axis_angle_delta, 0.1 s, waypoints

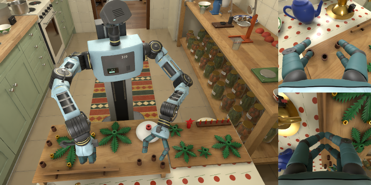R 628 -230 198, 0 0 -100, -98 20 0, 0, tips 19 -6 131, 19 7 131, -19 6 131, -19 -6 131. L 649 50 136, 62 -54 -58, -66 -75 0, 69, tips 19 43 131, 19 -42 131, -19 -42 131, -19 42 131. Base. Camera 1089 -117 948, -72 18 -67, 26 97 -2

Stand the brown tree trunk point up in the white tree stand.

right position: 0.0 0.0 -2.0; rotation: -0.11 0.09 -0.99 0.5; gripper: 2.7; thumb: 0.0 -2.0 0.1; index: 0.0 1.9 0.0; middle: 0.0 1.9 0.0; ring: 0.0 -1.9 0.0
left position: 0.0 0.0 0.0; gripper: 6.8; thumb: 0.0 0.0 0.0; index: 0.0 0.0 0.0; middle: 0.0 0.0 0.0; ring: 0.0 0.0 0.0
base: 0.0 0.0 0.0
